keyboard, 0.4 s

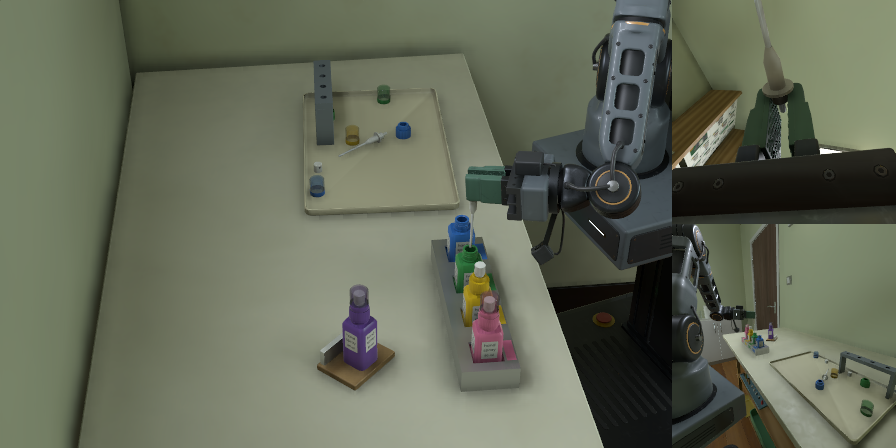R 169 872 1298, -96 9 27, -27 -2 -96, 10. Base. Camera 1082, -2 58 81, 100 3 0

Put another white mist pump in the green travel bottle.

> f51 x10
